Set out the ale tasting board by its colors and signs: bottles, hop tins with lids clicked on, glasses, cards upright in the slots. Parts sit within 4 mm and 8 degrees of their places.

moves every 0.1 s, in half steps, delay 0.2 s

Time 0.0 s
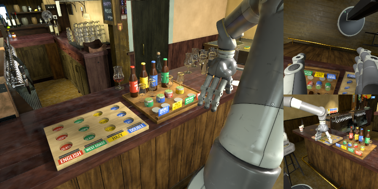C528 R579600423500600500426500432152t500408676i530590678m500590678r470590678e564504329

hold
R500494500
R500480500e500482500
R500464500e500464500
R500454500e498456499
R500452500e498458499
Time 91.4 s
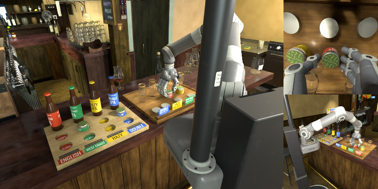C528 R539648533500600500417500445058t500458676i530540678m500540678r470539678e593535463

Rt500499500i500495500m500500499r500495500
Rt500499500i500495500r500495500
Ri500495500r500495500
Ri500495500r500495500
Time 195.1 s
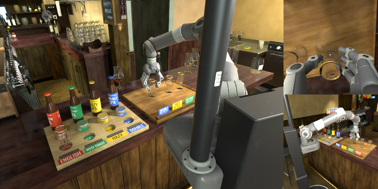C528 R511639541500600500405500469054t500461676i530530678m500538678r470529678e572539469

Ri500496500r500495500
Ri500496500r500495500
Ri500496500r500495500
Ri500496500r500495500
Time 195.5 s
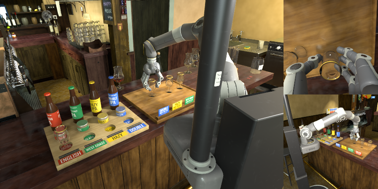C528 R511639541500600500405500469054t500461676i530526678m500538678r470523678e572539469

Ri500496500r500495500
Ri500496500r500501500
Ri500496500r500501500
Ri500496500
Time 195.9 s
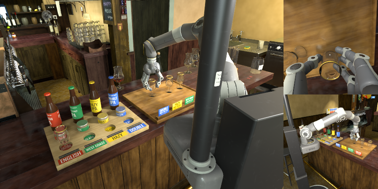C528 R511639541500600500405500469054t500460676i530521678m500538678r470519678e572539469

Ri500496500
Ri500496500
Rt500502500i500500499m500499500r500498500
Rt500507499i500499499m500497500r500496499
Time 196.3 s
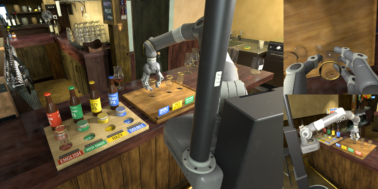C528 R511639541500600500405500469054t500460676i530517678m500538678r470520678e572539469

Rt500510498i500497499m500495499r500494498
Rt500510498i500496499
Rt500507499
Ri500496499
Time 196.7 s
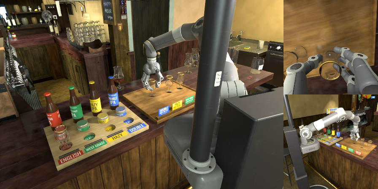C528 R511639541500600500405500469051t500462676i530517678m500536678r470519678e572539469

hold
Rr500496499
R501498498
R501482498
R501464498
R498452490500498500500
R491454478500496500500
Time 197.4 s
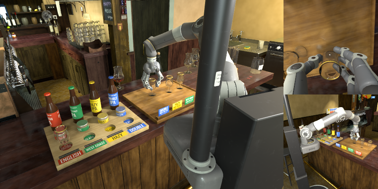C528 R511637541500600500405500469050t500462676i530517678m500536678r470518678e572538469

R482468451500490500500t500509498i500495498r500495498
R474484424500482500500m500496499
R468492408500478500500t500510497r500494498e517464475
R466498400498476499500t500510498e516468477
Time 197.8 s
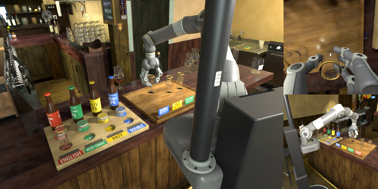C528 R509629535500600500406500465050t500462676i530517678m500536678r470518678e573531465

R465500397498476499500
R463500396497478501500
R465500397497478501500
R465500397500476500500
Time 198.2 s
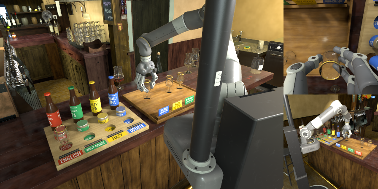C528 R501629511500600501415501447050t500462676i530516678m500536678r470518678e576522459

R464502399500476500500e495480484
R462502398497476501500
R461500400497478501500
R458500401498478499500
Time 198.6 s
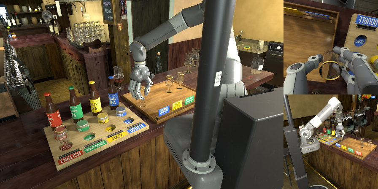C528 R493629487500600501426501432050t500462676i530516678m500536678r470518678e575516454

R450500403498476499500
R440500411499476502500e458502503
R428502421499476502500e445510510
R420502428498476499500e432514510
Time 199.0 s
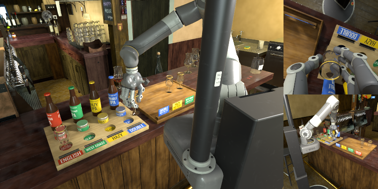C528 R482629465500600500440501420050t500462676i530516678m500536678r470518678e569512451

R413502433498476499500e424518509
R408502438499476502500e420522507
R409500441499476502500e420522502
R411500441499476502500e419524497
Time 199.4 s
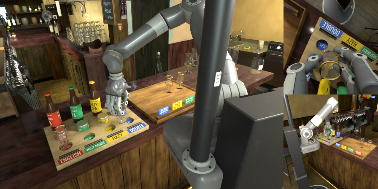C528 R464630450501600500456500410050t500462676i530516678m500536678r470518678e554515453

R409502441499478502500e417526492
R409502441499478502500e417528487
R416500444502478501500e421526483
R427502450502480501500e430526483
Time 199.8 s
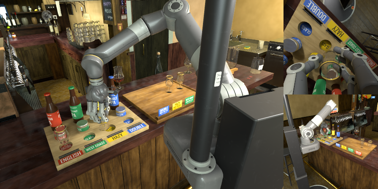C528 R443631436500600499473499404050t500462676i530516678m500536678r470518678e535521453

R450510466499486502500
R475520483499494502500
R493514496
hold
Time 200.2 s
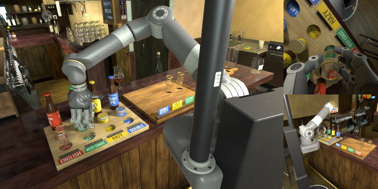C528 R429632427501600500485500401050t500462676i530516678m500536678r470518678e519527449

hold
hold
hold
R500500500
R497502501
